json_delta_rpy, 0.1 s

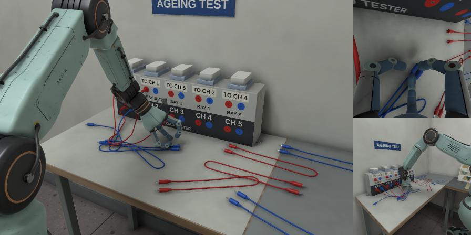R 550 108 20, 35 -51 -79, -50 -81 30, 26, tips 0 -21 133, 19 11 133, -18 10 133. Base. Camera -153 -468 546, 71 56 -43, 61 -79 -3

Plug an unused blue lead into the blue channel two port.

{}
